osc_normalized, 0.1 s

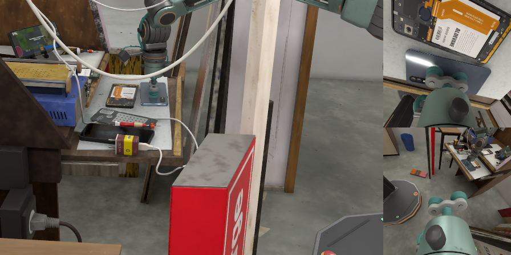R 556 -33 242, -21 79 -57, 78 49 39, 40. L 607 476 1, 0 0 -100, 78 -63 0, 40. Camera -624 1552 671, 64 -64 -42, -69 -72 5

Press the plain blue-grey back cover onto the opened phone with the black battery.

[0.001, 0.002, -0.001, 0.000, 0.000, 0.000, -1.00, -0.001, 0.000, 0.049, 0.000, 0.000, 0.000, -1.00]
